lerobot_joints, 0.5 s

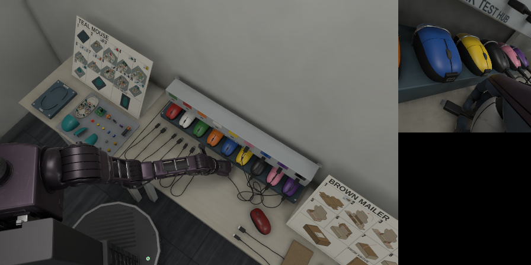R joints 13 9 89 73 -11 -43 14, 184 -594 -3, 17 -3 -98, -15 -99 0, 4, tips 14 27 90, 15 52 92, 5 36 63, -8 34 55, -18 33 50. Torso joints 799. Base. Camera -248 -398 1293, 43 -9 -90, -16 -99 2
{"j1.pos": 12.6, "j2.pos": 8.7, "j3.pos": 88.8, "j4.pos": 72.6, "j5.pos": -11.1, "j6.pos": -43.4, "j7.pos": 14.2, "grip.pos": 5, "thumb_x.pos": 14.3, "thumb_y.pos": 27.2, "thumb_z.pos": 90.1, "index_x.pos": 14.9, "index_y.pos": 51.8, "index_z.pos": 91.6, "middle_x.pos": 5.5, "middle_y.pos": 36.4, "middle_z.pos": 62.5, "ring_x.pos": -8.4, "ring_y.pos": 33.6, "ring_z.pos": 55.4, "little_x.pos": -18.0, "little_y.pos": 33.0, "little_z.pos": 50.3, "t1.pos": 798.6, "forward.pos": 0.0, "left.pos": 0.0, "turn_left.pos": 0.0}

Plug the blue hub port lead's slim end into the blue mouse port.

{"j1.pos": 12.5, "j2.pos": 8.7, "j3.pos": 88.9, "j4.pos": 72.4, "j5.pos": -11.1, "j6.pos": -43.3, "j7.pos": 14.2, "grip.pos": 0, "thumb_x.pos": 14.3, "thumb_y.pos": 32.6, "thumb_z.pos": 90.1, "index_x.pos": 15.2, "index_y.pos": 43.7, "index_z.pos": 91.6, "middle_x.pos": 5.4, "middle_y.pos": 36.4, "middle_z.pos": 62.7, "ring_x.pos": -8.3, "ring_y.pos": 33.5, "ring_z.pos": 55.4, "little_x.pos": -17.4, "little_y.pos": 32.9, "little_z.pos": 49.9, "t1.pos": 798.5, "forward.pos": 0.1, "left.pos": -0.1, "turn_left.pos": 0.0}
